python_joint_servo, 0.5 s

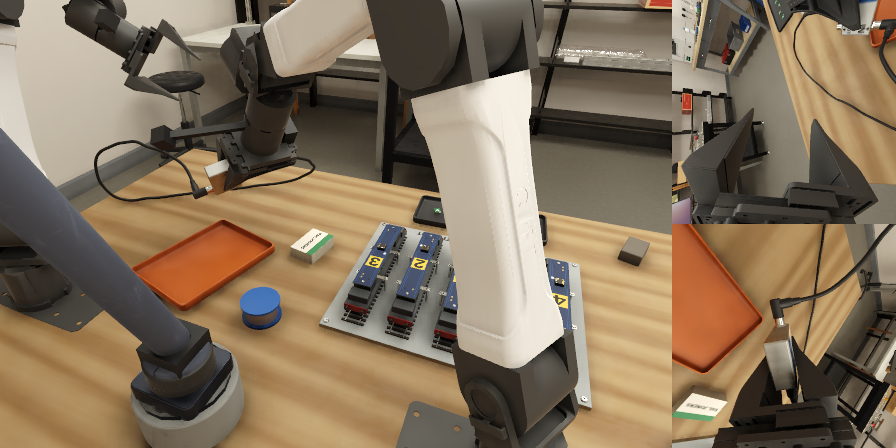R joints 58 23 94 28 91 92, 297 156 90, 32 48 -82, 47 67 57, 19. L joints -25 15 86 76 35 20, 403 295 211, 37 -73 -58, -50 37 -79, 75. Camera -186 -238 393, 77 33 -54, 39 -92 -1
right.servo_j([1.011, 0.409, 1.633, 0.489, 1.588, 1.611])
right.gripper.move(0.019)
left.servo_j([-0.431, 0.262, 1.498, 1.318, 0.616, 0.353])
left.gripper.move(0.075)

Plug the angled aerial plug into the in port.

right.servo_j([1.100, 0.356, 1.826, 0.380, 1.660, 1.688])
right.gripper.move(0.009)
